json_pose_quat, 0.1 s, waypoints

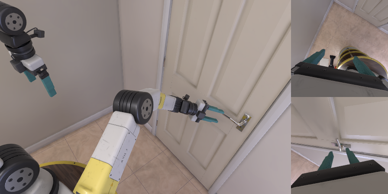R 873 -226 929, 60 -73 -33, 40 -8 91, 49. L 308 312 1199, 6 9 -99, 8 -99 -8, 110. Camera 139 -309 1664, 57 44 -70, 63 -77 3
{"right": {"position": [0.873, -0.226, 0.929], "rotation": [0.566, 0.725, 0.372, 0.125], "gripper": 0.049}, "left": {"position": [0.308, 0.312, 1.199], "rotation": [0.043, -0.998, -0.039, -0.034], "gripper": 0.110}}

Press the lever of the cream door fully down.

{"right": {"position": [0.871, -0.227, 0.929], "rotation": [0.562, 0.731, 0.366, 0.127]}, "left": {"position": [0.307, 0.311, 1.199]}}
